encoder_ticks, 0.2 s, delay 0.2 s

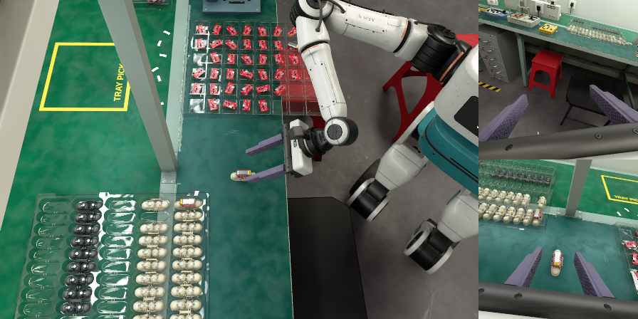R joints 113 59 -122 124 -132 90 112, 507 -391 827, 53 -52 -67, -70 -71 0, 66. L joints -21 38 69 131 -79 94 -9, 336 392 898, 70 -47 -53, -39 -88 27, 128. Torso joints 202. Camera 867 -95 1811, -32 -30 -90, -71 71 1
3333,2723,661,3457,542,3074,3325,66,1806,2478,2833,3534,1151,3118,1941,128,202

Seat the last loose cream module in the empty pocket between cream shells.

3299,2732,664,3386,566,3006,3282,29,1806,2478,2833,3534,1151,3118,1941,128,202
